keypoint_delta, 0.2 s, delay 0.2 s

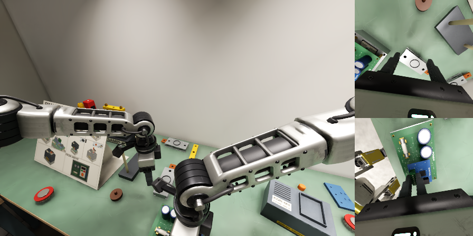R 27 420 149, 0 100 0, 35 0 94, 13. L -100 423 337, 0 100 0, -17 0 99, 71. Base. Camera 524, 0 50 87, 100 0 0

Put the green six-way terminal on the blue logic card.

R500514500502500506498500494 L500500500 B500500500
